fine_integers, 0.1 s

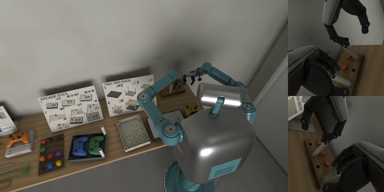R 580 -135 190, 0 0 -100, 82 57 0, 42, tips 15 18 124, 21 75 125, 4 75 126. L 578 -17 189, 0 0 -100, -82 57 0, 42, tips 15 -18 124, 21 -75 125, 4 -75 125. Base. Camera -320 480 1207, 64 -16 -75, -27 -96 -3
57963,-13482,18968,-14491,-27864,6,4172,1514,1824,12405,2150,7512,12525,427,7482,12553,57785,-1686,18888,-14514,27812,39,4239,1500,-1798,12444,2114,-7531,12543,426,-7543,12481,0,0,0

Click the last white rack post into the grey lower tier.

62879,-13458,17869,-14613,-27816,-2,4154,1523,1823,12406,2144,7546,12540,431,7504,12507,62785,-1615,17867,-14382,27870,16,4251,1504,-1774,12460,2111,-7536,12541,430,-7497,12478,5,-9,-1
